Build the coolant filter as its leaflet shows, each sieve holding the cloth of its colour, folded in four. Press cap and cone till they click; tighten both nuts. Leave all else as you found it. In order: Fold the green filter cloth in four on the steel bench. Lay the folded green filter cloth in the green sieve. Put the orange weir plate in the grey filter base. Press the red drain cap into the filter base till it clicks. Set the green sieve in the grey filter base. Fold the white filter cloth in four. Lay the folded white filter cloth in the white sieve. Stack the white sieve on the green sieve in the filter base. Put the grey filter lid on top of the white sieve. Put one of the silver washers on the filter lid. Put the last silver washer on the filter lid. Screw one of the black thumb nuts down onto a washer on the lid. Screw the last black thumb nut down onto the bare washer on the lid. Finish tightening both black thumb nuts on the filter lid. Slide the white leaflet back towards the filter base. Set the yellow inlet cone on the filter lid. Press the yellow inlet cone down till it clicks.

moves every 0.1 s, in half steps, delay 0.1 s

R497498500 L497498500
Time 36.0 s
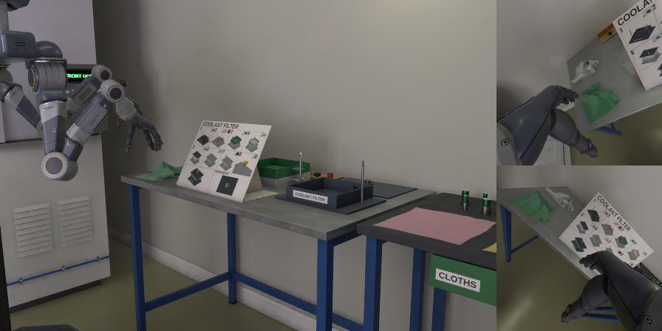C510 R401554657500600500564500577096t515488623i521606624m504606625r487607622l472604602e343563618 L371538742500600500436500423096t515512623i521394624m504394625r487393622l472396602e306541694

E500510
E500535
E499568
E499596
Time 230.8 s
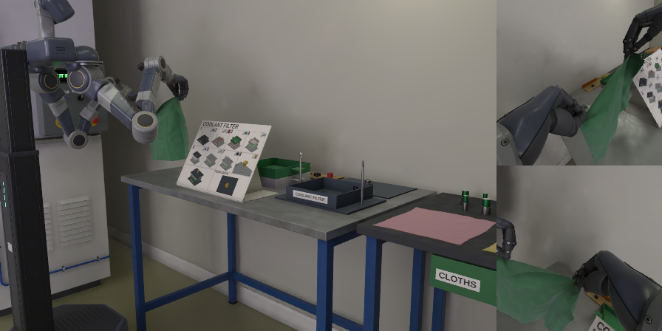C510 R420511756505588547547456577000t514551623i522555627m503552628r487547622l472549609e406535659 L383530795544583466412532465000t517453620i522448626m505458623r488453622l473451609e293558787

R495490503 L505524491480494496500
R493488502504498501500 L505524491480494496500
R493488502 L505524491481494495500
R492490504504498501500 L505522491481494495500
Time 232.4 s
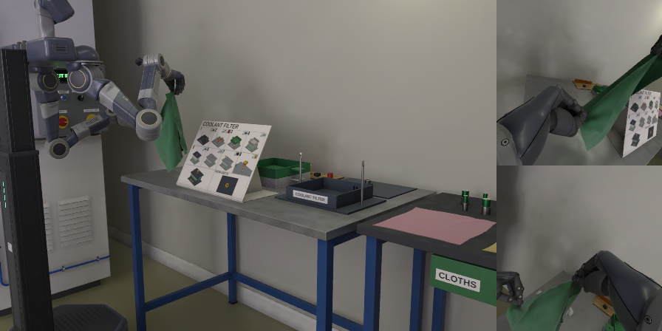C510 R414505762498583555546452575000t514551623i522555627m502552628r487547622l472549609e408534663 L390551785561544434424511436000t518453620i522448626m505458623r488453622l473451609e279567763

R487500510 L506524489481496495500
R488502508503500503500 L505526491481496495500
R488502508503500503500 L505524491481494498500
R488502508503498503500 L503522490481494498500
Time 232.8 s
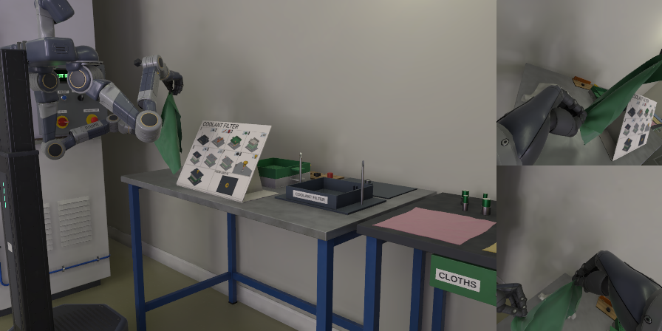C510 R412505764496582557545451574000t514551623i522555627m502552628r487547622l472549609e407535664 L392556783565533431426505433000t518454620i522448626m505458623r488453622l473451609e277567761

L501514493
hold
hold
L497500500500500500500t503471482i496526487
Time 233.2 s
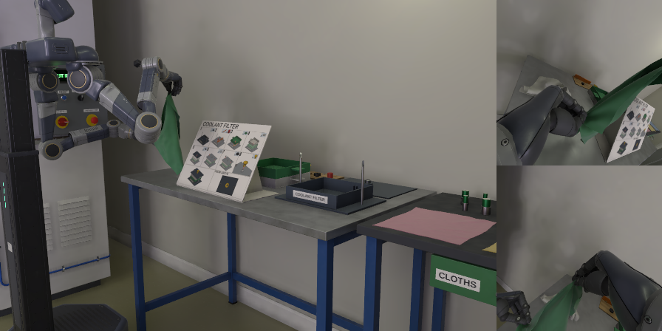C510 R411506766495581558545450574000t514551623i522555627m503552628r487547622l472549609e407536665 L393558782567526430428500431000t518454620i522448626m505458623r488453622l473451609e276567759

Lt502478488i497521490m500501498r499495500l498496501
Lt499499499i499503497m499487501r500489501l497486501
Lt497520504i499485500m499476503r499480501l499479501
Lt497527505i500483500m500477502r500479501l501481499
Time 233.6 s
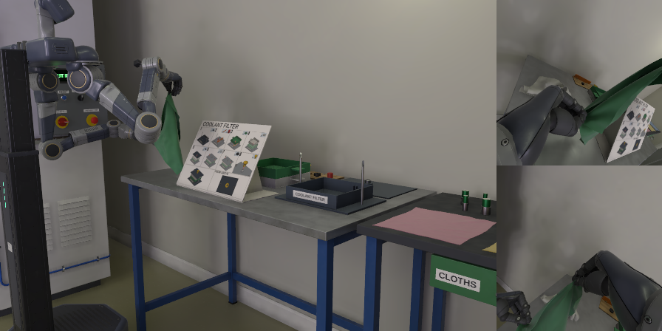C510 R411506766495581558545450574000t514551623i522555627m503552628r487547622l472549609e407536665 L393559782567526430428500431000t518453620i522446626m504452623r487446622l471443610e276567759

Lt498525504i500484500m500483501r501487499
Lt499511501i499492499m500491500r501493499l501494499
Lt500502500
hold
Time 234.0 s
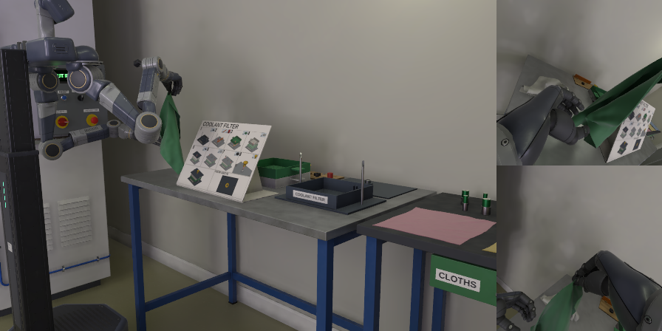C510 R411506766495581558545450574000t514551623i522555627m503552628r487547622l472549609e407536665 L393559782567526430428500431033t515478625i522430626m504431625r488430622l472428609e276567759

hold
hold
hold
L486500507497496497500
